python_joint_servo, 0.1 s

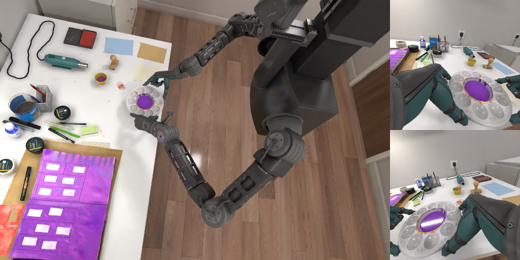R joints 8 51 -48 122 -5 -46 114, 469 -130 69, 30 61 -73, 90 -43 1, 69, tips 14 -9 124, 11 108 122, 6 43 71, -10 40 63. L joints 30 39 -63 107 -159 37 -95, 498 7 69, 1 -67 -74, -100 -1 0, 68, tips 14 7 124, 11 -109 122, 6 -43 70, -10 -40 63. Torso joints 418. Base. Camera 466 562 1173, -17 -42 -89, -98 -5 21
right.servo_j([0.140, 0.887, -0.841, 2.121, -0.090, -0.811, 1.990])
right.gripper.move(0.069)
right.move_thumb(0.014, -0.009, 0.124)
right.move_index(0.011, 0.108, 0.122)
right.move_middle(0.006, 0.043, 0.071)
right.move_ring(-0.010, 0.040, 0.063)
left.servo_j([0.529, 0.684, -1.106, 1.864, -2.774, 0.641, -1.650])
left.gripper.move(0.068)
left.move_thumb(0.014, 0.007, 0.124)
left.move_index(0.011, -0.109, 0.122)
left.move_middle(0.006, -0.043, 0.070)
left.move_ring(-0.010, -0.040, 0.063)
torso.move(0.418)
base.move(0.000, 0.000, 0.000)

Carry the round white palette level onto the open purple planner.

right.servo_j([0.154, 0.897, -0.840, 2.144, -0.056, -0.815, 1.972])
right.gripper.move(0.055)
right.move_thumb(0.015, -0.004, 0.125)
right.move_index(0.015, 0.097, 0.126)
right.move_middle(0.006, 0.043, 0.072)
right.move_ring(-0.010, 0.040, 0.064)
left.servo_j([0.546, 0.689, -1.111, 1.883, -2.750, 0.648, -1.660])
left.gripper.move(0.053)
left.move_thumb(0.015, 0.005, 0.125)
left.move_index(0.015, -0.103, 0.125)
left.move_middle(0.006, -0.043, 0.071)
